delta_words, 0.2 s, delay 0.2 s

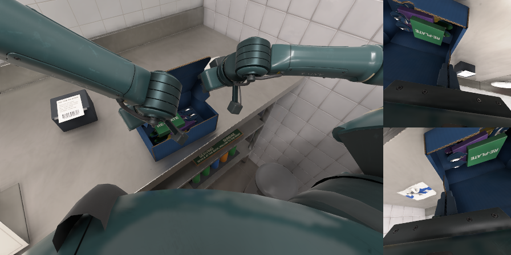R 46 342 433, -34 76 56, -88 -5 -47, 2. L -126 341 319, -37 76 54, -80 4 -60, 2. Base. Head -24 51. Camera 509, 0 78 63, 100 0 0

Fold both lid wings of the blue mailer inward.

R down 3 tipaway 1 open 1 L right 0 tipaway 1 open 18 B500500500
